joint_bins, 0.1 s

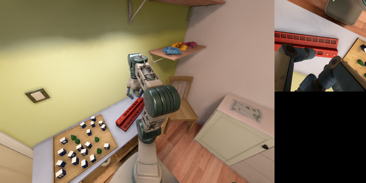R joints 43 -22 -20 109 0 91 -91, 394 -197 1141, 0 0 -100, 35 94 0, 31, tips 0 -26 157, -23 0 98, 0 24 157, -21 0 125. Torso joints 592. Base. Camera 6 108 1576, 61 -50 -62, -64 -77 0

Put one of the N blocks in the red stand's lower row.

113 125 129 128 138 128 147 49 128 128 128 128 128 128 128 128 128 128 128 128 128 128 128 128
